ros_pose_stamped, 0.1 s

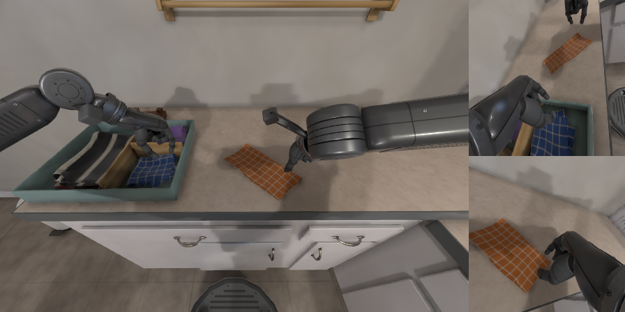R 400 -158 112, 12 13 -98, 87 -49 4, 21, tips 15 22 124, 16 72 126, 6 44 74, -10 41 66, -21 39 59. L 427 209 130, -8 -6 -100, -59 80 0, 17, tips 15 -25 124, 15 -70 126, 7 -43 74, -10 -40 66, -22 -39 60. Base. Head 0 42. Camera 91 1 435, 72 0 -69, 0 -100 0
right_pose: {position: {x: 0.4003, y: -0.1584, z: 0.1124}, orientation: {x: -0.860, y: -0.503, z: -0.084, w: 0.027}}
right_gripper: {position: 0.0213}
right_thumb: {thumb_x: 0.0149, thumb_y: 0.0217, thumb_z: 0.1245}
right_index: {index_x: 0.0155, index_y: 0.0720, index_z: 0.1258}
right_middle: {middle_x: 0.0058, middle_y: 0.0438, middle_z: 0.0743}
right_ring: {ring_x: -0.0098, ring_y: 0.0407, ring_z: 0.0657}
right_little: {little_x: -0.0213, little_y: 0.0394, little_z: 0.0594}
left_pose: {position: {x: 0.4273, y: 0.2092, z: 0.1295}, orientation: {x: 0.313, y: -0.949, z: 0.016, w: 0.047}}
left_gripper: {position: 0.0168}
left_thumb: {thumb_x: 0.0147, thumb_y: -0.0246, thumb_z: 0.1239}
left_index: {index_x: 0.0152, index_y: -0.0695, index_z: 0.1259}
left_middle: {middle_x: 0.0066, middle_y: -0.0432, middle_z: 0.0739}
left_ring: {ring_x: -0.0099, ring_y: -0.0400, ring_z: 0.0665}
left_little: {little_x: -0.0217, little_y: -0.0391, little_z: 0.0596}
base: {forward: 0.0000, left: 0.0000, turn_left: 0.000}
head: {pan: 0.001, tilt: 0.733}

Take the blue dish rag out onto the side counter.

right_pose: {position: {x: 0.4003, y: -0.1585, z: 0.1125}, orientation: {x: -0.860, y: -0.503, z: -0.084, w: 0.027}}
right_gripper: {position: 0.0211}
right_thumb: {thumb_x: 0.0151, thumb_y: 0.0218, thumb_z: 0.1245}
right_index: {index_x: 0.0154, index_y: 0.0721, index_z: 0.1258}
right_middle: {middle_x: 0.0057, middle_y: 0.0438, middle_z: 0.0743}
right_ring: {ring_x: -0.0099, ring_y: 0.0407, ring_z: 0.0659}
right_little: {little_x: -0.0211, little_y: 0.0388, little_z: 0.0601}
left_pose: {position: {x: 0.4143, y: 0.2390, z: 0.1182}, orientation: {x: 0.276, y: -0.960, z: 0.013, w: 0.052}}
left_gripper: {position: 0.0163}
left_thumb: {thumb_x: 0.0148, thumb_y: -0.0243, thumb_z: 0.1239}
left_index: {index_x: 0.0152, index_y: -0.0693, index_z: 0.1259}
left_middle: {middle_x: 0.0066, middle_y: -0.0432, middle_z: 0.0740}
left_ring: {ring_x: -0.0099, ring_y: -0.0401, ring_z: 0.0667}
left_little: {little_x: -0.0215, little_y: -0.0391, little_z: 0.0596}
base: {forward: 0.0000, left: 0.0002, turn_left: 0.000}
